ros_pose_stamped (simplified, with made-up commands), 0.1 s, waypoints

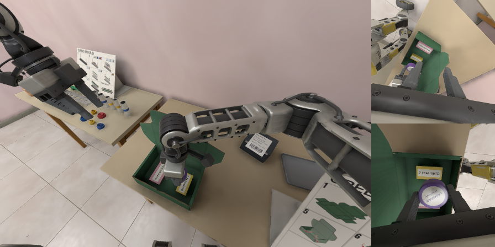R 291 34 132, -3 -2 -100, -100 8 2, 57. L 383 284 320, 0 -34 -94, 100 1 0, 44. Base. Head 3 46. Camera 121 4 545, 70 4 -72, 5 -100 0
right_pose: {position: {x: 0.2912, y: 0.0345, z: 0.1323}, orientation: {x: 0.677, y: -0.735, z: -0.001, w: 0.016}}
right_gripper: {position: 0.0567}
left_pose: {position: {x: 0.3834, y: 0.2837, z: 0.3204}, orientation: {x: 0.693, y: 0.699, z: -0.125, w: 0.123}}
left_gripper: {position: 0.0444}
base: {forward: 0.0000, left: 0.0000, turn_left: 0.000}
head: {pan: 0.051, tilt: 0.799}

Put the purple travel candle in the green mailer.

right_pose: {position: {x: 0.3027, y: 0.0697, z: 0.0933}, orientation: {x: 0.570, y: -0.822, z: 0.001, w: 0.000}}
right_gripper: {position: 0.0521}
left_pose: {position: {x: 0.3831, y: 0.2839, z: 0.3207}, orientation: {x: 0.699, y: 0.694, z: -0.123, w: 0.121}}
head: {pan: 0.062, tilt: 0.795}
